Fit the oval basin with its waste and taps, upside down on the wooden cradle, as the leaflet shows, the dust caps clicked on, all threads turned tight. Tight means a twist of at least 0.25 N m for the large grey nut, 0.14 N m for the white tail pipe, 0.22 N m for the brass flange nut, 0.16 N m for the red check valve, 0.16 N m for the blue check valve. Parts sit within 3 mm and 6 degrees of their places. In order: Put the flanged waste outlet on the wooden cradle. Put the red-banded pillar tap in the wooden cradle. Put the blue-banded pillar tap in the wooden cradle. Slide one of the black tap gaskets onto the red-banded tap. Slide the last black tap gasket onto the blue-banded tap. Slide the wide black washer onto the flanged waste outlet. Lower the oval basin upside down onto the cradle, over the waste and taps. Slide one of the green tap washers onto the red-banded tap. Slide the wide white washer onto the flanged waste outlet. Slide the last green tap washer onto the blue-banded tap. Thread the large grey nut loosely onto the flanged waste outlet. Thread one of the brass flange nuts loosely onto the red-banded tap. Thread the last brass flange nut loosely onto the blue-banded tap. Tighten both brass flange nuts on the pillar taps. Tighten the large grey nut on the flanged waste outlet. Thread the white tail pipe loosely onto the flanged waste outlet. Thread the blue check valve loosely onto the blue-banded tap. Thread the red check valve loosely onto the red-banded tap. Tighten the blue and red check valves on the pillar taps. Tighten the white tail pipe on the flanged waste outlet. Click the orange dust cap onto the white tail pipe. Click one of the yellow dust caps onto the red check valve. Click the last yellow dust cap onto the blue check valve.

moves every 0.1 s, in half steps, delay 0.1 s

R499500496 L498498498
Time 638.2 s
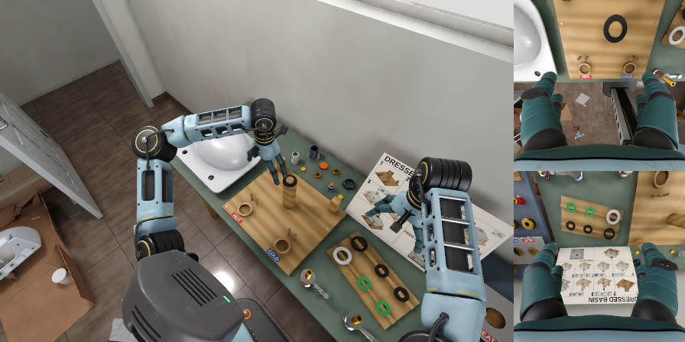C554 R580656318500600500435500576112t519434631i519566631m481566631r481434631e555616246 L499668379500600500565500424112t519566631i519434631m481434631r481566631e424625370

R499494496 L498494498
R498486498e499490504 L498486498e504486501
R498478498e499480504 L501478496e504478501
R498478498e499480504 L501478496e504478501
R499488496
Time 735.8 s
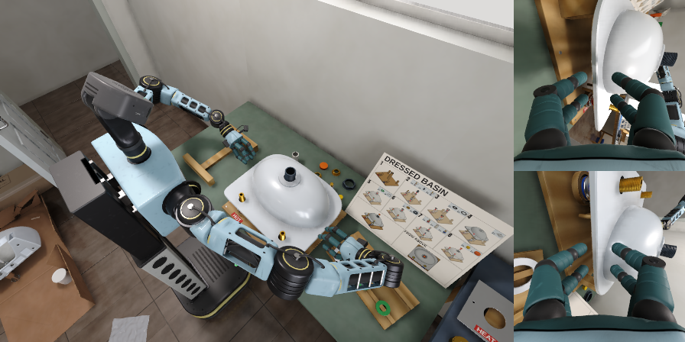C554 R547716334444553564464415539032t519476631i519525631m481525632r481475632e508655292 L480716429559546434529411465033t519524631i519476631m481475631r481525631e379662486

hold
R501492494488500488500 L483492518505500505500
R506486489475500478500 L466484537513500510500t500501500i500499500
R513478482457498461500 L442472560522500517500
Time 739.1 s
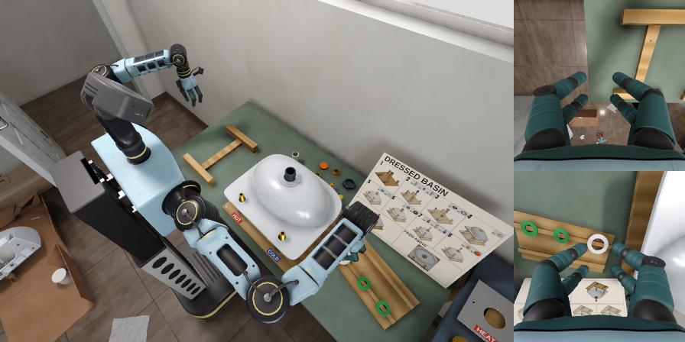C554 R557708322500600500432500574032t519476631i519524631m481525632r481476631e495654277 L417689500500600500566500425035t519525631i519475631m481475631r481525631e343642479

B491480500
B484467500
B480456500
B477449500
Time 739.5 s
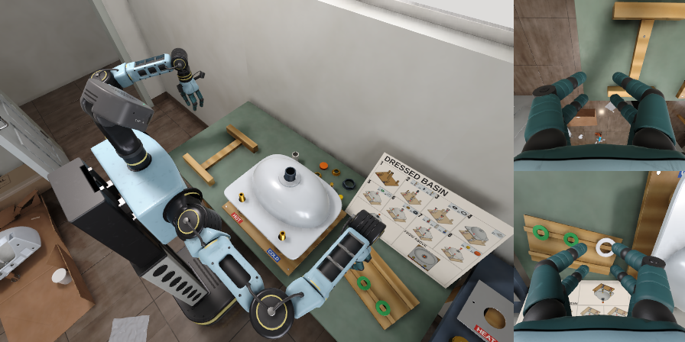C554 R561708309500600500432500574032t519476631i519524631m481525632r481476631e499654263 L420689487500600500566500425035t519525631i519475631m481475631r481525631e347642466

B476447500
B478451500
B482459500
B486469500
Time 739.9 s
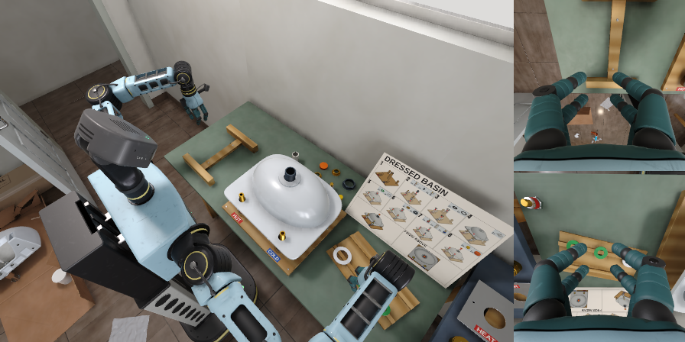C554 R568708286500600501432500574032t519476631i519524631m481525632r481476632e506654241 L428688463500600501566501425035t519525631i519475631m481475631r481525631e354642444

B492483500
hold
hold
hold
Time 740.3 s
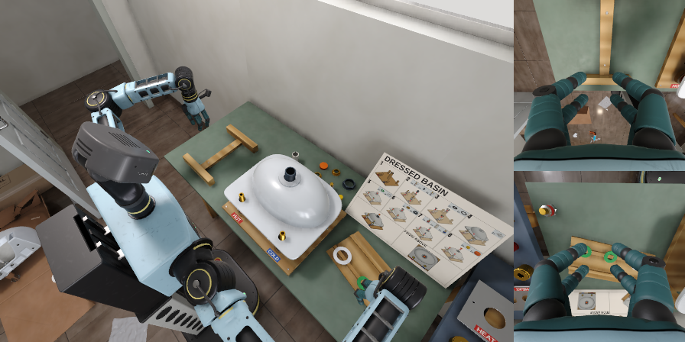C554 R569708282500600500432500574032t519476631i519524631m481525632r481476632e507654237 L429689460500600500566500425035t519525631i519475631m481475631r481525631e355642439

hold
L501494492500500500500
hold
hold
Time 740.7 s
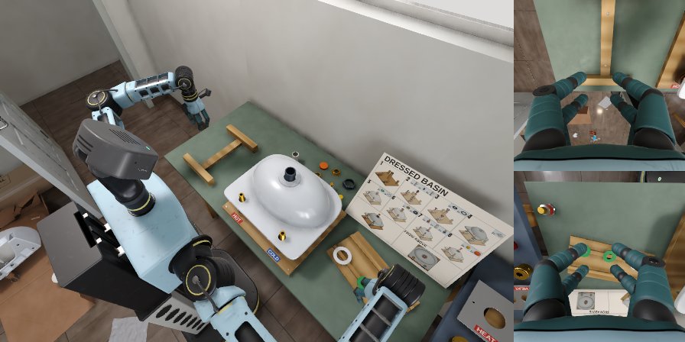C554 R569708282500600500432500574032t519476631i519524631m481525632r481476631e507654237 L429689459500600500566500425035t519525631i519475631m481475631r481525631e355642439

L498502502
hold
hold
hold
R502514510500504500500
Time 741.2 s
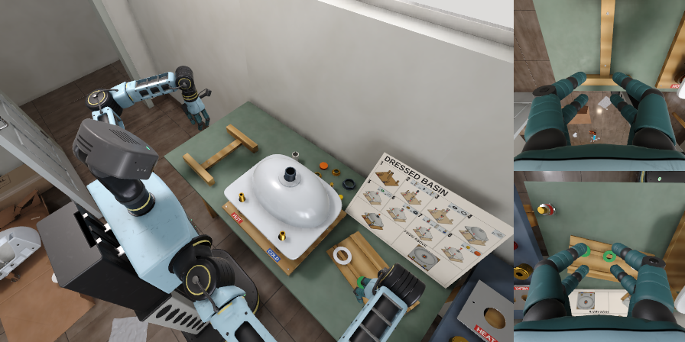C554 R569708282500600500432500574032t519476631i519524631m481525632r481476631e507654237 L429689460500600500566500425035t519525631i519475631m481475631r481525631e355642439

R511532524500508500500t500494501i500505500m500505500r500495500
R518554543500514500500
R524570556500518500500
R528584567500522498500
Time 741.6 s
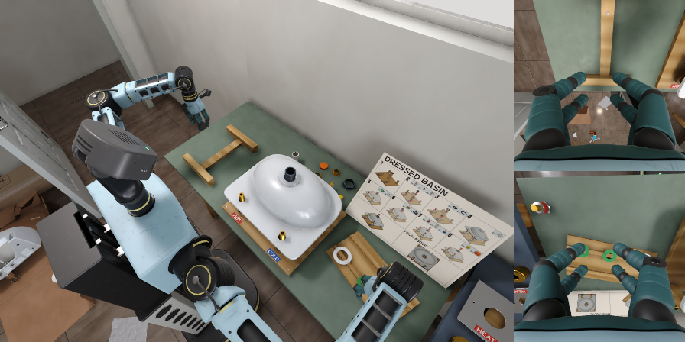C554 R571714287500600500436500577041t519471631i519528631m481528632r481472632e512653241 L429689460500600500566500425035t519525631i519475631m481475631r481525631e355642439

R530590571500524498500
R528586567500524498500
R523576558502522498500
R517556545502516498500
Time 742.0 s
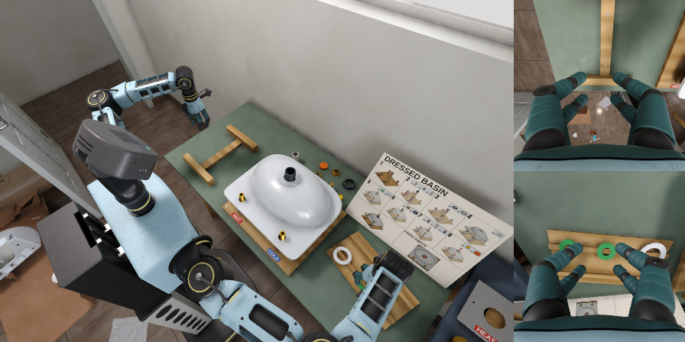C554 R576729298499600499447500585043t519470632i519529631m481529632r481471632e521652253 L429689460500600500566500425035t519525631i519475631m481475631r481525631e355642439

R512540530503510496500
R505522517501506496500
R503510509500504498500
hold
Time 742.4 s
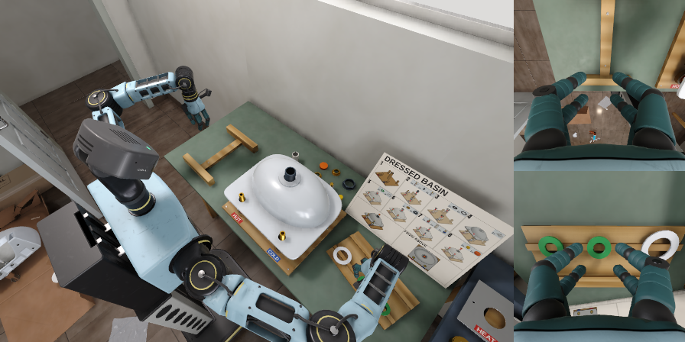C554 R578735303500600500452500588043t519470632i519529631m481529632r481471632e524653257 L429689460500600500566500425035t519525631i519475631m481475631r481525631e355642439

hold
hold
hold
R497514495
R497530493
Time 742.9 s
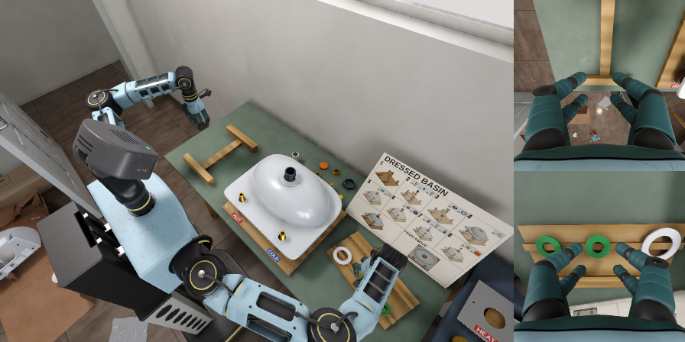C554 R579736304500600500453500588043t519470632i519529631m481529632r481471632e524653258 L429689460500600500566500425035t519525631i519475631m481475631r481525631e355642439

R497544495
R496548497
R498542500
R498530498t500506500i500494500m500494500r500506500e508506515
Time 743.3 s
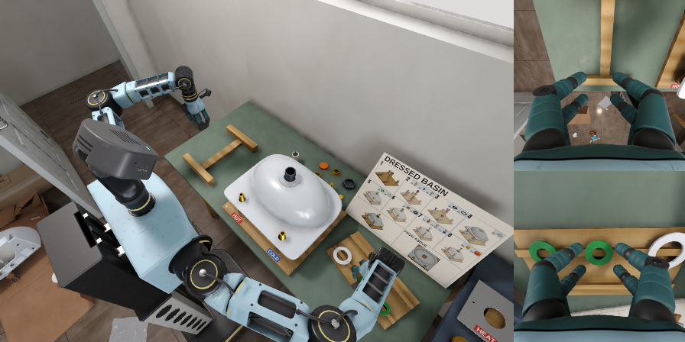C554 R578743303500600500453500588043t519470632i519529631m481529632r481471632e525655260 L429689460500600500566500425035t519525631i519475631m481475631r481525631e355642439

R498516498e503498509
Rt500506500i500494500m500494500r500506500
Rt500502499i500498499m500498499r500502499
Rt500505498i500494498m500493498r500507498
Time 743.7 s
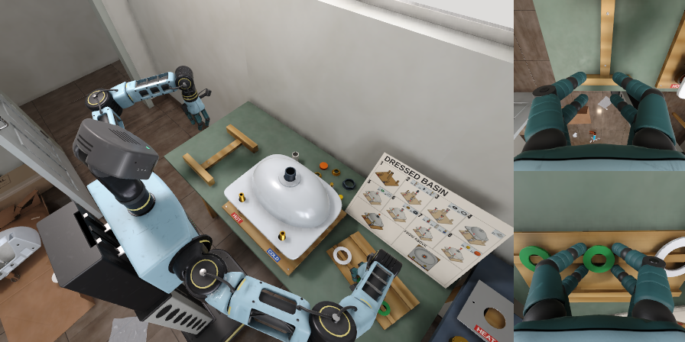C554 R578745303500600500453500588032t519476632i519524631m481524632r481476632e525655261 L429689460500600500566500425035t519525631i519475631m481475631r481525631e355642439

hold
hold
Rt500503500
hold
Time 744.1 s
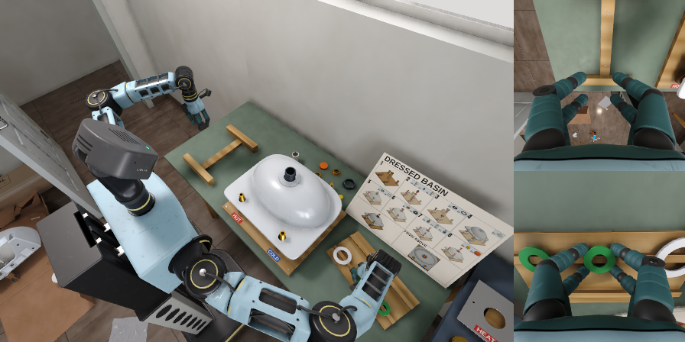C554 R578746303500600500453500588028t519478630i519523630m481523631r481478631e525655261 L429689460500600500566500425035t519525631i519475631m481475631r481525631e355642439

hold
hold
R496476501500498500500
R489452506500496500500
R466426525500488500500
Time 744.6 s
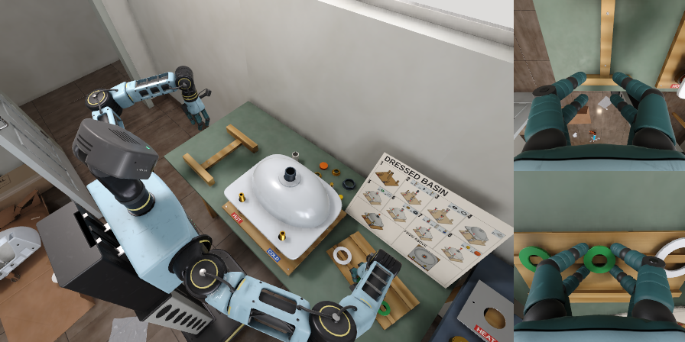C554 R578744303500600500453500588028t519478631i519523630m481523631r481478631e525654260 L429689460500600500566500425035t519525631i519475631m481475631r481525631e355642439

R439412541500478500500
R414404560500468500500
R398400571500464500500
R391398578500460502500
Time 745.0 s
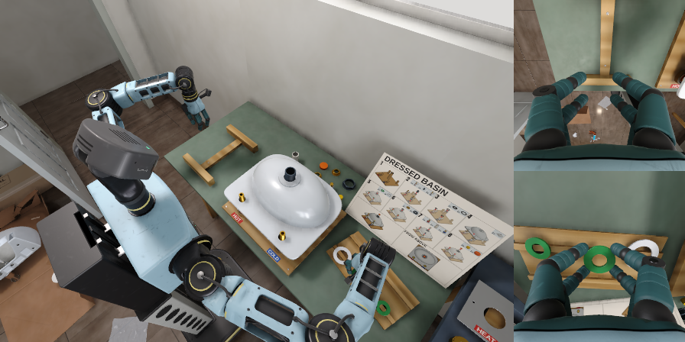C554 R568730311501600500442500581028t519478631i519523630m481523631r481478631e521651253 L429689460500600500566500425035t519525631i519475631m481475631r481525631e355642439

R389398580500460502500
R387398578500458502500
R387400578500458502500e512470526
R385402578500458502500e517462537
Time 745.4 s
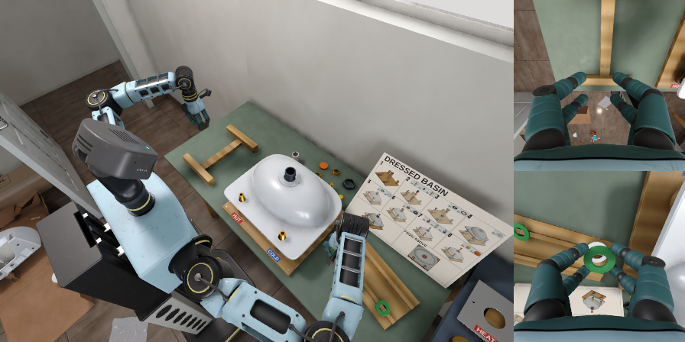C554 R550713324501600500425501566028t519478631i519523630m481523631r481478631e521648254 L429689460500600500566500425035t519525631i519475631m481475631r481525631e355642439

R385404579500458502500
R380412583500456502500
R376424586499454504500
R369440591499452504500
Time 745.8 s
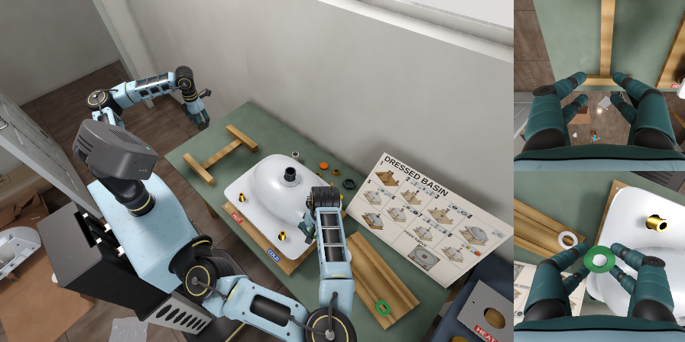C554 R531698338502600500411501546028t519478631i519523630m481523631r481478631e525640263 L429689460500600500566500425035t519525631i519475631m481475631r481525631e355642439

R364454595500450502500e519444612
R362468596500450502500
R360478596502450502500
R360494596501448504500
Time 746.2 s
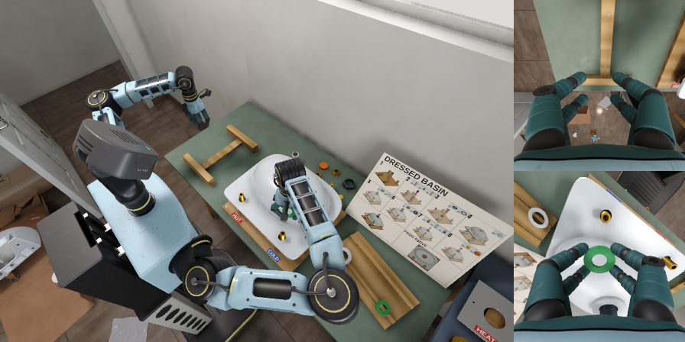C554 R510690354502600499402502519028t519478631i519523630m481523631r481478631e528632283 L429689460500600500566500425035t519525631i519475631m481475631r481525631e355642439

R360512596501448504500
R365538591502450502500
R374558586502454502500
R394574571502462502500
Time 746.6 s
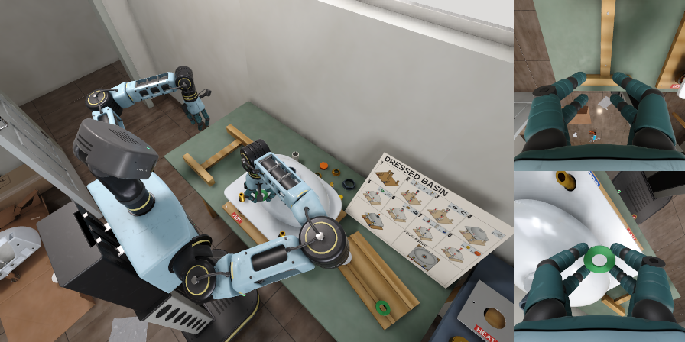C554 R487693370501600499400501490028t519478631i519523630m481523631r481478631e525630308 L429689460500600500566500425035t519525631i519475631m481475631r481525631e355642439

R417580554502470502500e469530598
R446572534504480503500e478528563
R469556518
R485534508
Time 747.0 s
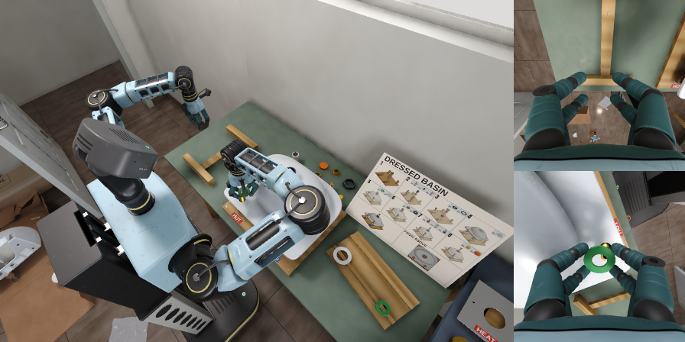C554 R475705379501600499403501474028t519478631i519523630m481523631r481478631e520634321 L429689460500600500566500425035t519525631i519475631m481475631r481525631e355642439

R492520501
hold
hold
hold
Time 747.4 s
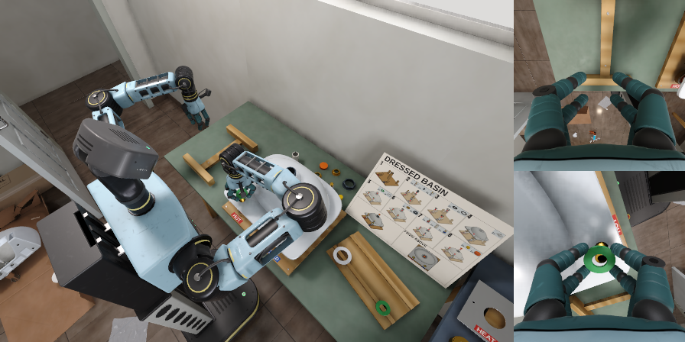C554 R473709380500600500404500473028t519478631i519523630m481523631r481478631e520635322 L429689460500600500566500425035t519525631i519475631m481475631r481525631e355642439

R500500498
hold
hold
R498500498500498500500
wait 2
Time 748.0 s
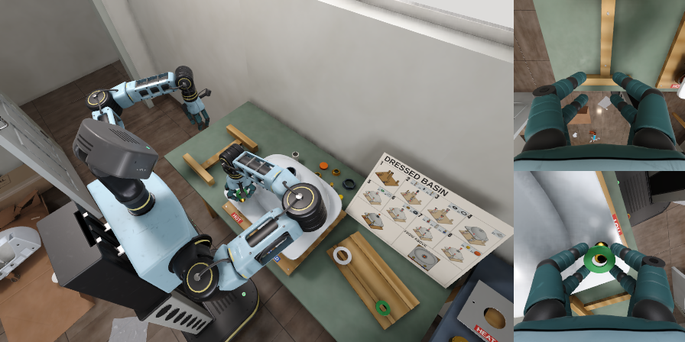C554 R473709380500600500404500472028t519478631i519523630m481523631r481478631e520635323 L429689460500600500566500425035t519525631i519475631m481475631r481525631e355642439

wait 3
R501498496
R503498496
hold
hold
R501500496
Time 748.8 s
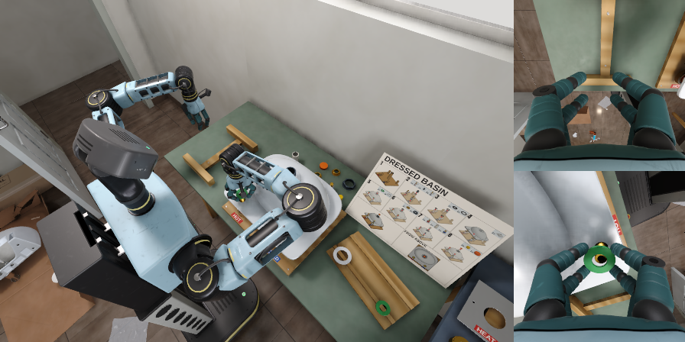C554 R473709380500600500404500472028t519478631i519523630m481523631r481478631e520635322 L429689460500600500566500425035t519525631i519475631m481475631r481525631e355642439

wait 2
R499502496512500504500
R497504493521500507500
R497508493525500508500
R497508493521500507500
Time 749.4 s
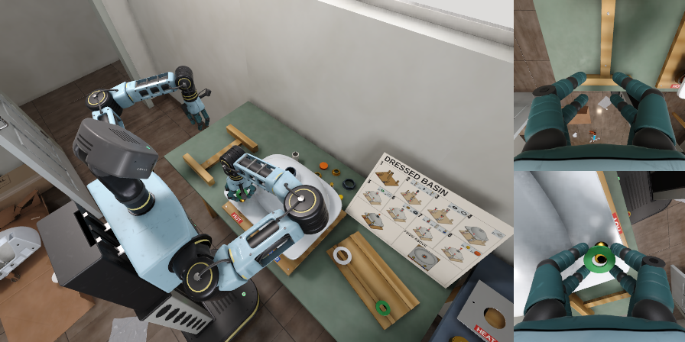C554 R473710380498600507404500472028t519478631i519523630m481523631r481478631e523636318 L429689460500600500566500425035t519525631i519475631m481475631r481525631e355642439

R496508499
R497506504
R497508504498500500500
R498510502494500497500
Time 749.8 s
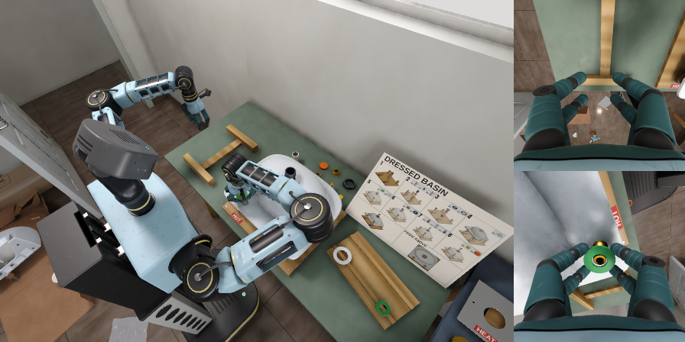C554 R473711380496599514404500472028t519478631i519523630m481523631r481478631e523637317 L429689460500600500566500425035t519525631i519475631m481475631r481525631e355642439

R498516498488500496500
R500520498483500495500
R500526498481500495500
R500528498483500493500
